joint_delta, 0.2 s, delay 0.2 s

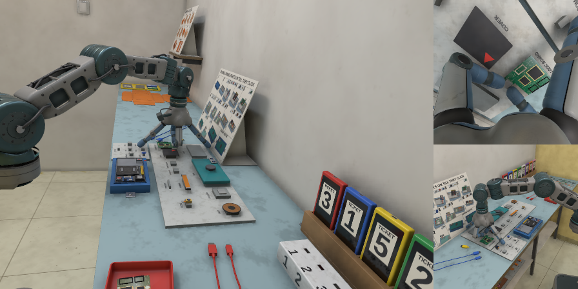R joints 25 -40 54 50 1 76 -54, 711 68 11, 0 0 -100, 35 93 -1, 11, tips 0 -15 128, 124 0 138, 0 15 128, -124 0 138. Torso joints 430. Camera 178 -834 389, 60 74 -31, 80 -60 11

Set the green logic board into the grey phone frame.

R501499502502499495501501i500500500m500500500r500500500
